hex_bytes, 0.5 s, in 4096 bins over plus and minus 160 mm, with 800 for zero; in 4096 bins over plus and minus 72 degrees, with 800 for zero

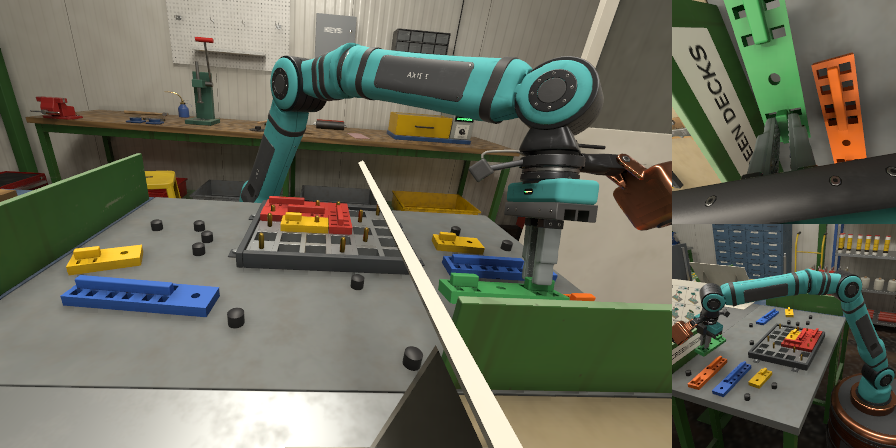R 282 205 357, 0 95 -32, 3 32 95, 11. Camera 303, 3 39 92, 100 -7 0

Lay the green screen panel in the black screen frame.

BDABB56D073E8DFB6EFF3
